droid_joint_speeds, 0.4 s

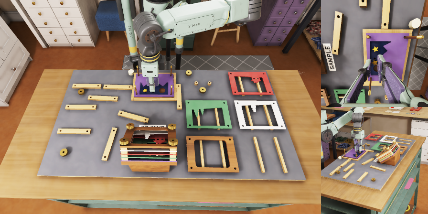R joints -54 111 67 129 60 93 24, 539 -101 930, 0 0 -100, -97 24 0, 16. Torso joints 577. Base. Camera 997 -160 1508, -52 10 -85, 22 98 -2

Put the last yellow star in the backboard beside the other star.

[0.00, -0.02, 0.04, 0.03, 0.04, -0.03, -0.01, 0.90, 0.000, 0.000, 0.000, 0.000]
